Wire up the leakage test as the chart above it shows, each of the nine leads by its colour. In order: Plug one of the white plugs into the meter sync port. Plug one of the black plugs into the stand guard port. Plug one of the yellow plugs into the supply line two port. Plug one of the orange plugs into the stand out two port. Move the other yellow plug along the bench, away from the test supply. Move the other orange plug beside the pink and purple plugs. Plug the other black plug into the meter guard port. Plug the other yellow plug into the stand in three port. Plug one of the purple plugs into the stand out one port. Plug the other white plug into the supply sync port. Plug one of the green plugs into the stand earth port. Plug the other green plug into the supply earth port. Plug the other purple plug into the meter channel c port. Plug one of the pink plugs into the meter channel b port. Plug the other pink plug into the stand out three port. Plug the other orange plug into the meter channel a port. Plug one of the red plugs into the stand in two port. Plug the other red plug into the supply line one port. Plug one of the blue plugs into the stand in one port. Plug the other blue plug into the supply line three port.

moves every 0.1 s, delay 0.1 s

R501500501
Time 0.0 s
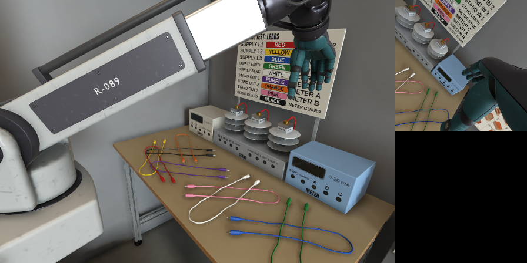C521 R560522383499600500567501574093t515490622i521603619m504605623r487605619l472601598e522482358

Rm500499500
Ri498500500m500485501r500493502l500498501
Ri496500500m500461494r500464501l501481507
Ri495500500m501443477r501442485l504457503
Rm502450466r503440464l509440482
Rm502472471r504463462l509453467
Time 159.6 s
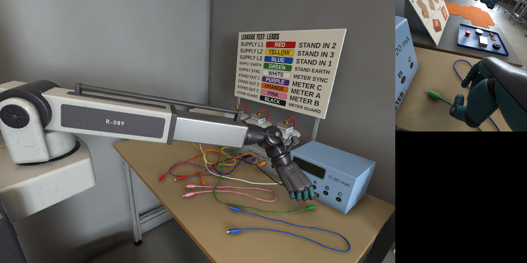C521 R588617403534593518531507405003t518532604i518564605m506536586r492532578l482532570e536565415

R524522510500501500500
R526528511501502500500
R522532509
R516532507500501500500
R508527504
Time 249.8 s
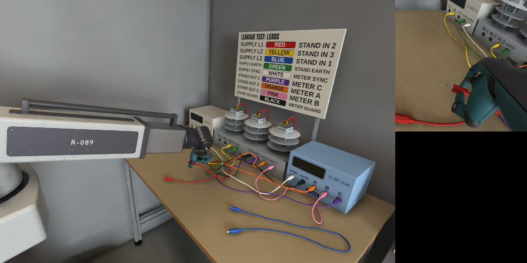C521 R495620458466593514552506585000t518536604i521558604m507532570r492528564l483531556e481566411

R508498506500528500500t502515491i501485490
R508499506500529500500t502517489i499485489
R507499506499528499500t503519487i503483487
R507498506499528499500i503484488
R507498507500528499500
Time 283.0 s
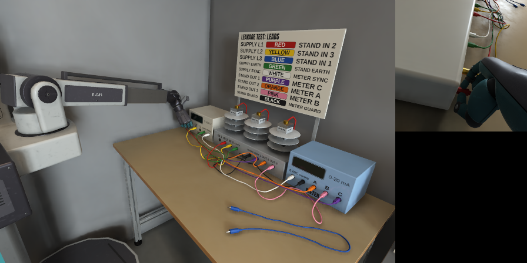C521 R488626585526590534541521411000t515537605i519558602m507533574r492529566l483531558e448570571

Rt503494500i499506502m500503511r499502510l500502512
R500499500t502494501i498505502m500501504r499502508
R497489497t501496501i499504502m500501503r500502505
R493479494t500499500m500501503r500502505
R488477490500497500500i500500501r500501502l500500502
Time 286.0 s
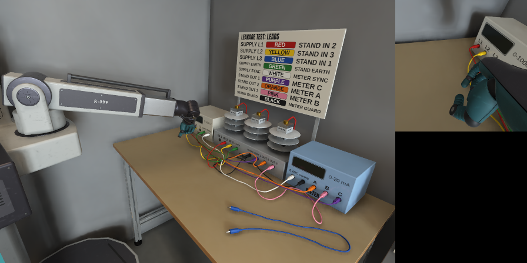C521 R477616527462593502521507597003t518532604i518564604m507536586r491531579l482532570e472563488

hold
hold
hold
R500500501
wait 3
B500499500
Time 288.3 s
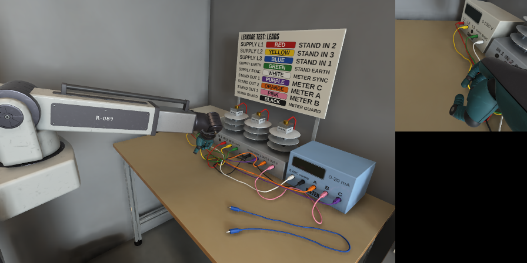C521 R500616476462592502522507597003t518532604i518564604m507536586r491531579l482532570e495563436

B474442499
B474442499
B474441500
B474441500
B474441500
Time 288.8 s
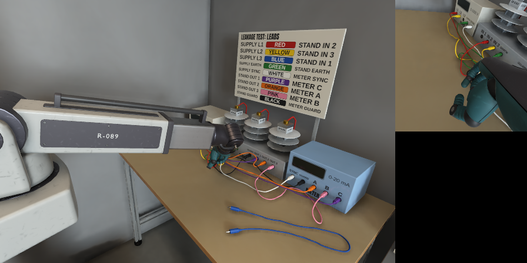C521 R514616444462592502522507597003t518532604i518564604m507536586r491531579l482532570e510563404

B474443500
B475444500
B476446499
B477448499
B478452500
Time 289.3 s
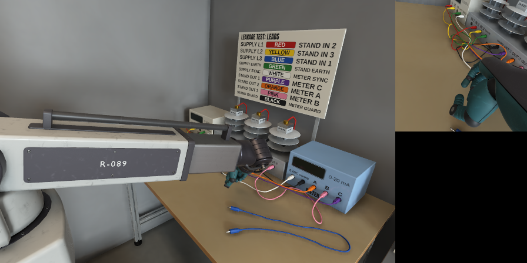C521 R528616414462592502522507597003t518532604i518564604m507536586r491531579l482532570e523563374

B480455500
B481458500
B483461500
B485466500
B486470500
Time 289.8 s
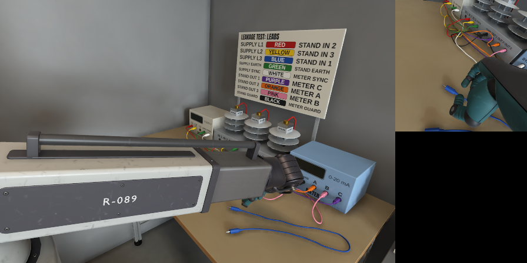C521 R538616392462592502522507597003t518532604i518564604m507536586r491531579l482532570e533563352

B488474500
B491479500
B493484500
B495489500
hold
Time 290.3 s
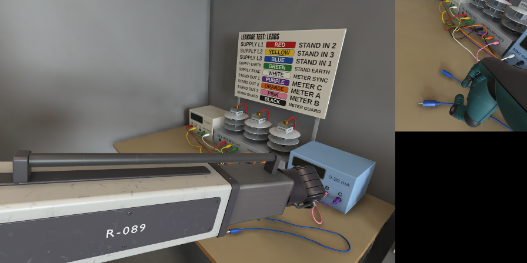C521 R542616381462592502522507597003t518532604i518564604m507536586r491531579l482532570e537563342

hold
hold
hold
hold
R493506500500499500500
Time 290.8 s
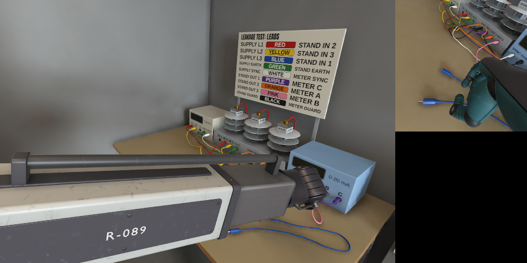C521 R542616381462592502522507597003t518532604i518564604m507536586r491531579l482532570e537563341

R484514499500497500500
R475522499500495500500
R471528498500495500500
R475531499500496500500
R483532500
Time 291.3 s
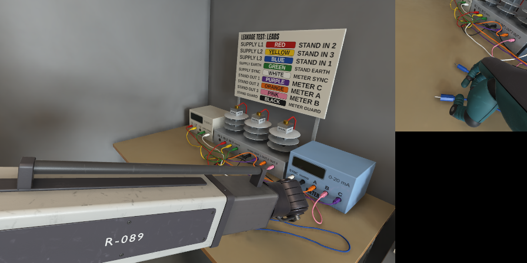C521 R530628380462593499515507599003t518532604i518564604m507536586r491531579l482532570e528573341

R492527500
R498519500
R501510500
hold
hold
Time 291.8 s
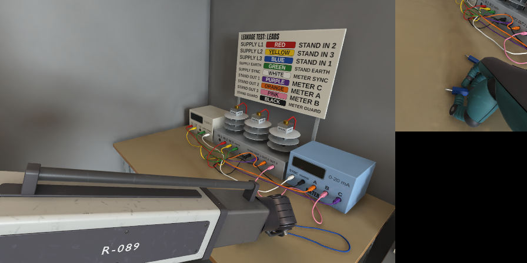C521 R528636381462592500514506599002t518532603i519563602m507536586r491531579l482532570e527580342

Rt500503499i500498501m500500499r500499498l500500499
Rt500507497i500495499m500499496r500499496l501499497
Rt500509496i501492498m500498496l502499496
Rm500498496r500499496l502499496
Rt500508497i501494498m500498496r500499496l502500496
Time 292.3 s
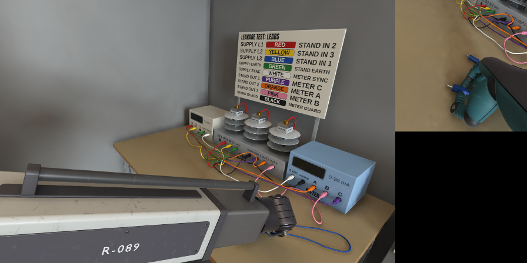C521 R528636380462593499514506599000t518536602i519559602m507534582r492530575l483531566e527580341

Rt500509497i501493498m500499496r500499496l501499496
Rm500499496r500499496l501499496
Rm500499496r500499496l500499496
Rm500499496r500499496
R501497500t501513493i502488494m500499496r500499496l500501499
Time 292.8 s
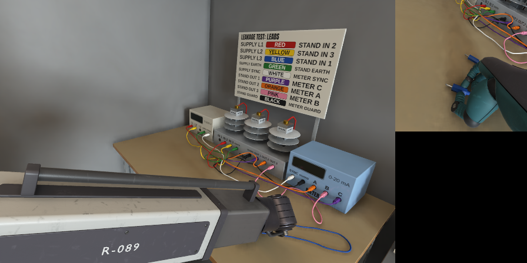C521 R528636380462593499514507599000t518537603i519559602m507532576r492529570l484530560e527580341

R501487501t501517490i503485491m500500497r500499496l500501499
R503479502500502500500t501516490i501486491m500500497r500500496l500501499
R504478504500506500500t502513492i499490494m500500497r500500496l500501498
R505481506500512500500t503510494i500494497m500500497
R506482508500519500500r500500497
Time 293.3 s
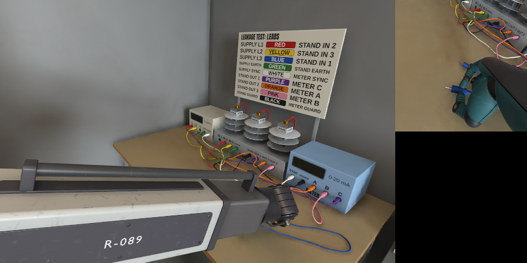C521 R529628382462593501521507598000t517537604i523557602m507532571r492528565l483531557e526573341

R506482509501524500500t503511493i498493497
R504483510501527500500t503513492i500491496r500501498
R504484511500527499500t502515490i501490494
R505484513500527499500t502516489i502488492
R505484514500528500500t502518487i502487491
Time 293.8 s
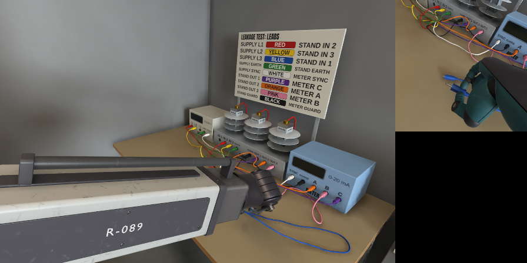C521 R532618388468593519566507575000t518537604i519557603m507532570r492529564l483531556e513563342

R503485514499528500500t503520486i503485490
R501486515499528499500
R500485515500528499500
R499486515500527500500
R498486514500527500500
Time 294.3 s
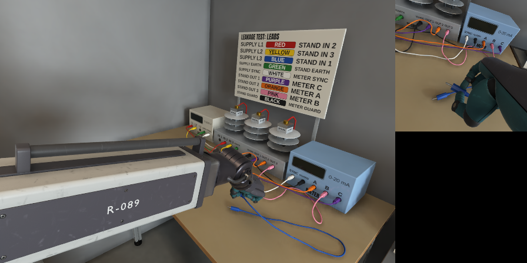C521 R533610396482593532594508533000t518537605i519557603m507532570r492529564l483531556e500556352

R497486514499528499500
R496486513499528500500
R497486512499528500500
R498487511499528500500
R500488510499528500500
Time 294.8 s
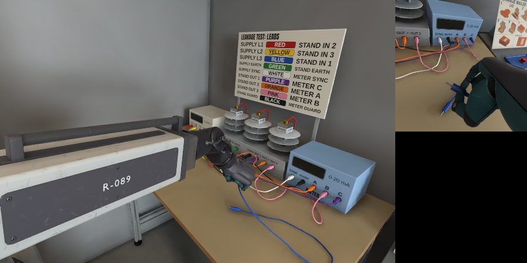C521 R532602403500593536598507481000t519538605i519557603m507532570r492529564l483531556e489550367

R501489509499528500500
R504492508499528500500
R507496508499528501500
R510501506499527501500
R511504503499526501500t503519485i503486491
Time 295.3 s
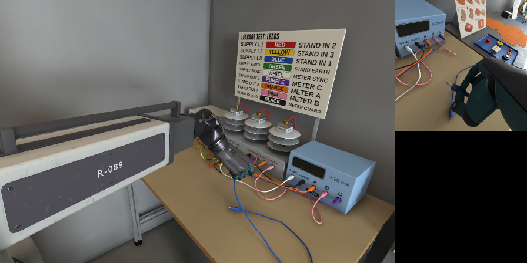C521 R534598406516594532579507439000t519538605i519557603m507532570r492529564l483531556e489547382

R511506501499521501500
R512508501499514501500
R511507501499508500500t502518487i503488493
Rt501513490i502492496r500500498l501500500
Rt500510493i501495498
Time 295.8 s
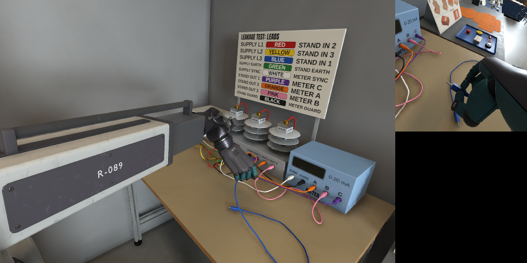C521 R539601407524594525559507419000t519538604i519558603m507532570r492529564l483531556e496550394

hold
Rr499500499
Rt501509493l500500501
hold
R501500499
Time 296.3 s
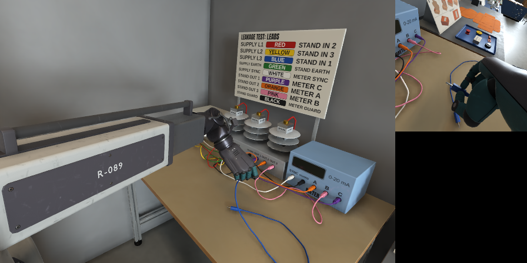C521 R539601407524594525559507419000t519538604i519559604m507532570r492529563l483531556e496550394

hold
hold
hold
B501502500
B505509500
B510519500
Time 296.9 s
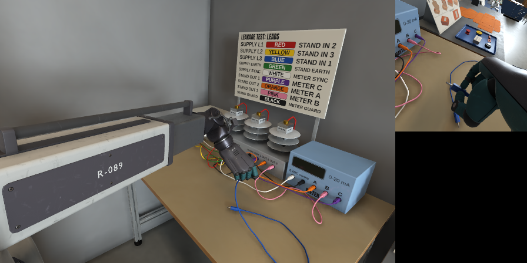C521 R539601408523594525559507419000t519537604i519559604m507532570r492529563l483531556e495550395

B514529500
B519537500
B523545500
R501501502 B526551500
B529556500
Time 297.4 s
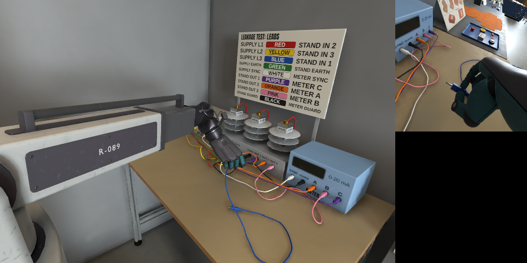C521 R531601430523594525559507419000t519537604i519559604m507532570r492529563l483531556e487550417

B531559500
B531560500
B530559500
B528556500
R501500499 B526551500
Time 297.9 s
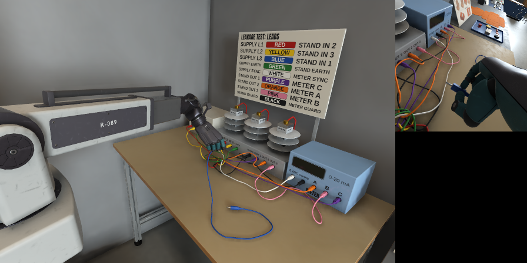C521 R518601464524594525559506419000t519537604i519559604m507532570r492529563l483531556e474550450

B524546500
B519538500
B514528500
B510519500
B505509500
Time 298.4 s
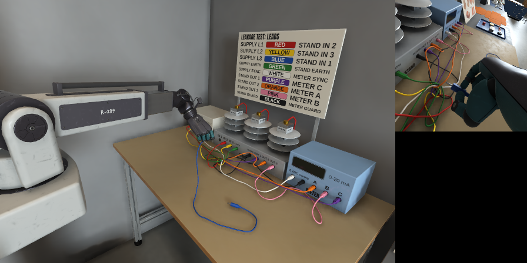C521 R511601483524594525559506419000t519537604i519559604m507532570r492529563l483531556e467550469

hold
hold
hold
hold
hold
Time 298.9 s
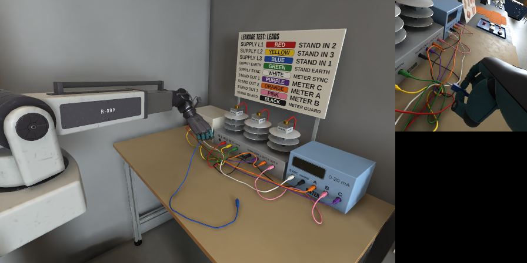C521 R510601483524594525559507419000t519537604i519559604m507532570r492529563l483531556e467550470

hold
hold
hold
R501500499 B500501500
R502500498t500509494i501493496 B501502500
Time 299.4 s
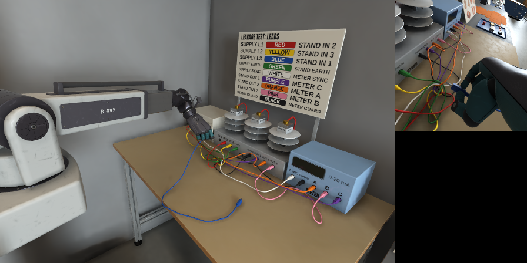C521 R510601483524594525559507419000t519537604i519559604m507532570r492529563l483531556e467550470

R502500497 B502503500
R502500496 B502504500
R503500495 B503505500
R503500493 B503506500
R504501492 B504507500
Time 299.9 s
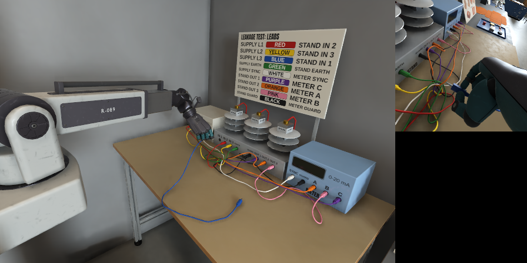C521 R511601483523594525559507419000t518537604i519558603m507532570r492529563l483531556e466550470

R504500491 B505509500
R505500490 B505510500
R505500489 B505510500
R505500487 B506511500
R506500487 B507512500
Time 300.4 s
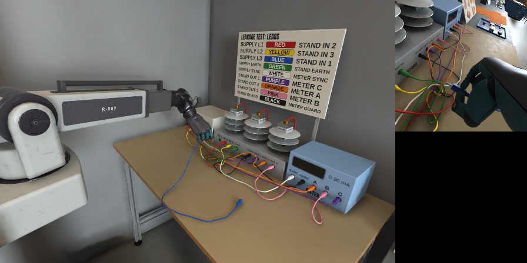C521 R511601483523594525559507419000t518537604i519558603m507532570r492529563l483531556e466550470

R506500487 B507513500
R506500486 B507514500
R506500485 B507514500
R506500485 B507514500
R507500484 B508515500
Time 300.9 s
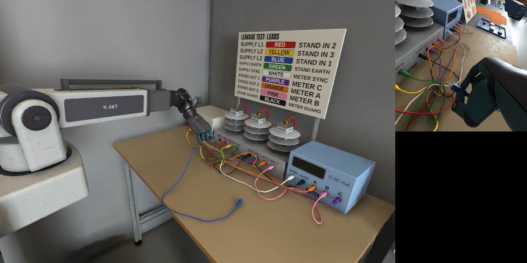C521 R511601483523594525559507420000t518537604i519558603m507532570r492529563l483531556e465550471

R507500484 B508515500
R507501485 B508515500
R507500484 B508515500
R506500484 B508515500
R506500485 B508515500
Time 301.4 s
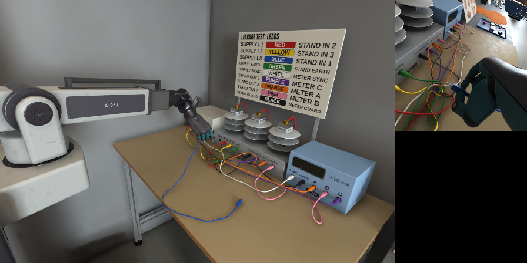C521 R511601483523594525559507420000t518537604i519558603m507532570r492529563l483531556e464550472

R506500485 B508514500
R507500485 B507514500
R507500486 B507514500
R505500486 B507513500
R505500488 B506512500
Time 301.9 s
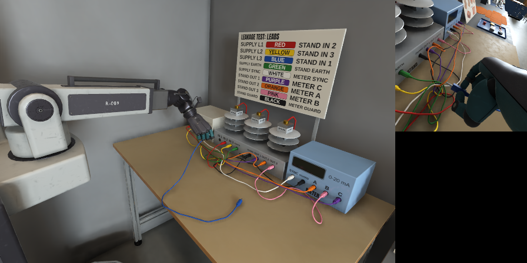C521 R511601483523594525559507420000t518537604i519558603m507532570r492529563l483531556e463550473

R505500488 B506511500
R505500489 B506510500
R505501490 B505509500
R504500491 B504509500
R503500492 B504508500
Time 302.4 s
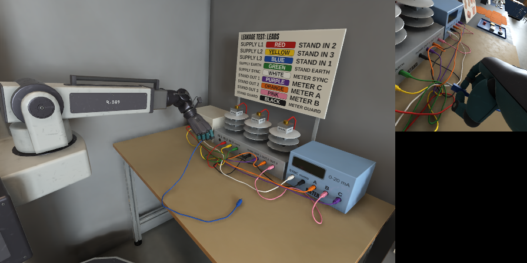C521 R511601483523594525559507420000t518537604i519558603m507532570r492529563l483531556e463550474

R503500494 B503506500
R503500495 B502505500
R503500496 B502504500
R502500498
B501501500
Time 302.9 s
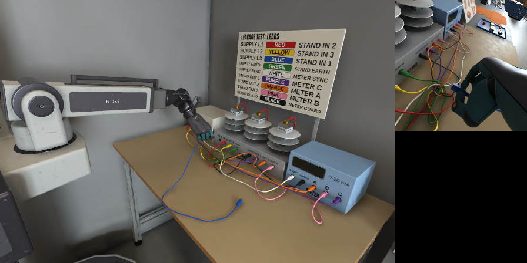C521 R511601483523594525559507419000t518537604i519558603m507532570r492529563l483531556e462550474

R501500499
hold
hold
R501504509
R502508518
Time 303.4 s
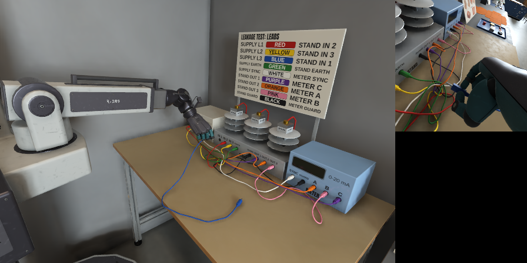C521 R511602485523594525559507419000t518537604i519558603m507532570r492529563l483531556e462550476

R505513529
R507517536
R508520542
R509520544t501511493i502491495l501500501
R509522546t501513492i502489494
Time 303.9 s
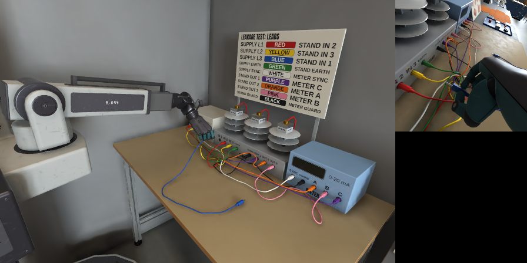C521 R514611504523594525559506419000t518537604i519558603m507532570r492529563l483531556e467558494

R510523544t501515490i502488492
R512524539t502516488i503487491
R512524531t502518487i503485490
R511521520t502519485i501485490
R510516511
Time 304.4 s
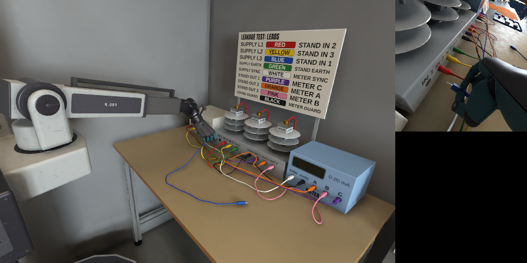C521 R519623523524594525559506419000t518537604i519557603m507532570r492529563l483531556e473569512

R506510504
Rt501515489i502489494r500500499
Rt501511493i501493497m500500499l501500500
Rt501509493i501494497
Rl501500501
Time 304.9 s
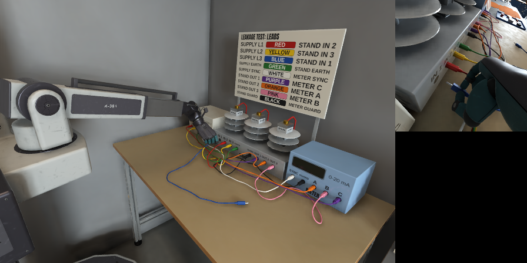C521 R521626524523594525559507419000t518538604i519558603m507532569r492529563l483531556e475572513

R502500500500499501500
R504499501498497503500
R505499502497495504500
R505500503498495504500
R505500503499496502500
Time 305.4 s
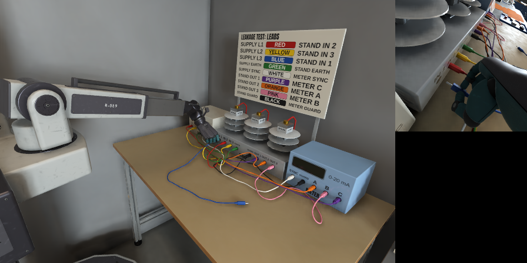C521 R522626525517596523563507423000t518537604i519558603m507532569r492529563l483531556e478570514

R505500503499498501500
R505500503
R505500503
R505500503
R505500503
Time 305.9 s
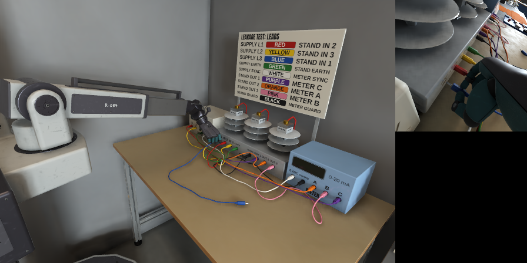C521 R524626526516596523564507424000t518537604i519558603m507532569r492529563l483531556e480570515

R505500503
R505500503
R505500503t501511492i501492496m500501501
Rt502513491i502490495
R503500501t502515489i502489493
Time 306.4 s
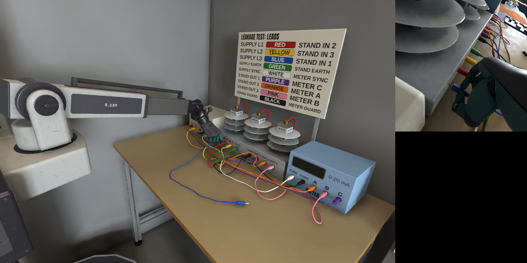C521 R526626528516596523564507424000t518537604i519558603m507533570r492529563l483531556e482570517

Rt503517488i503487492
Rt503518486i502485490
Rt503520485i500483488
R503501502500501500500t504522483i503483488
R505501503500502500500i504483488
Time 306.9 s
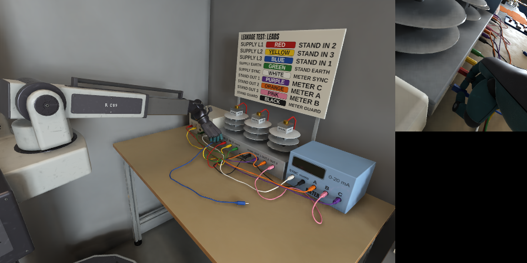C521 R526626528516596523564507423000t517538604i520557603m507533570r492529563l483531556e482571517

R506501505500503500500
R507501506500504500500
R508502507500504500500
R508502507500503500500
R506502505500502501500
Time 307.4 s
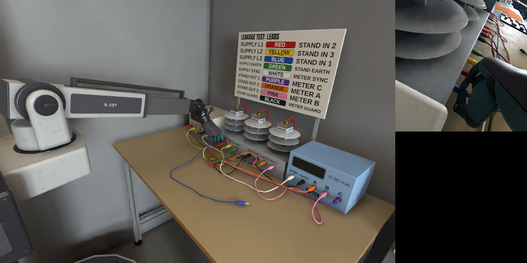C521 R528626529518596521559507419000t515538604i519558603m507533570r492529563l483531556e484571521

Rt505521484i504482486
R503502502500498500500
R501502500500496500500
R500502498500495501500
R499501497500496501500
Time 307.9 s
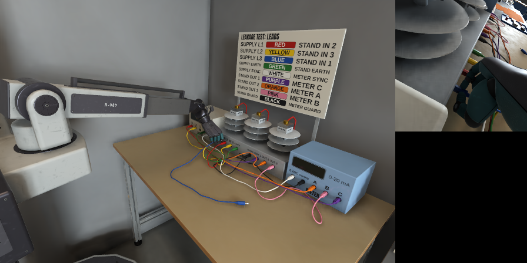C521 R528626529517596523562507422000t517538604i520557603m507533570r492529563l483531556e484571519

R499501498
R499501498500499500500
hold
hold
R500501500500501500500t502519487i503485489
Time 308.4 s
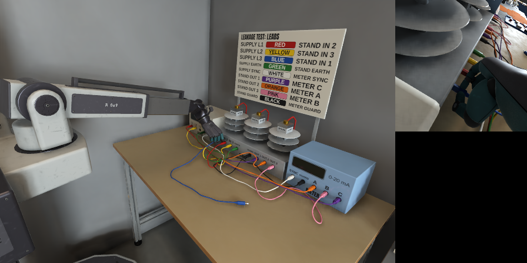C521 R527626529517596523564507423000t517538604i520557603m507533570r492529563l483531556e483570518

R501501501500502500500t501508495i501493496r500500499
Rt500499500i500501500r500500501l499500500
Rr499500500l499500500
Rr500500499l501500500
R500499500t500499500i500501500r500500499l501500500
R498490497500499501500t501497501i500502501
